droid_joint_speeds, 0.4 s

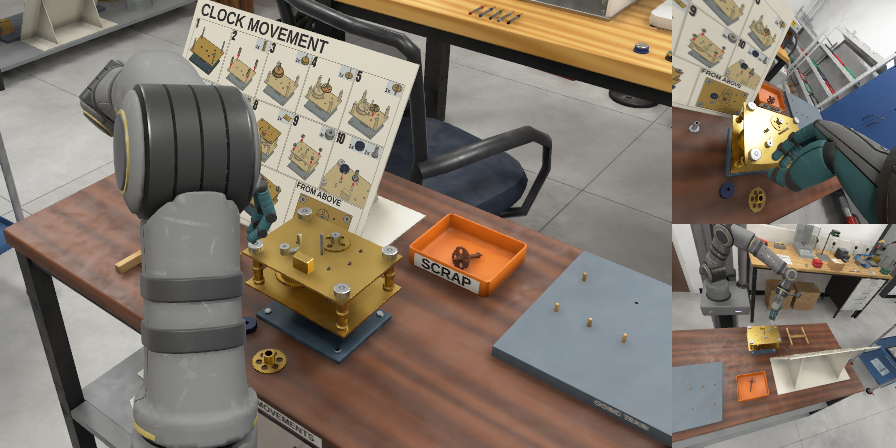R joints -31 23 30 94 -49 82 118, 387 281 152, 2 -2 -100, 73 -69 3, 9, tips 13 28 104, 20 50 106, 5 50 105. Torso joints 531. Base. Camera -143 -296 702, 63 52 -57, 63 -78 -1

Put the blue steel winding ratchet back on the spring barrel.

[-0.24, 0.40, -0.15, -0.31, 0.19, 0.40, 0.87, 0.62, 0.000, -0.017, 0.000, 0.000, 0.018, 0.000, 0.000, 0.019, 0.000, 0.000, 0.000, 0.000, 0.000]
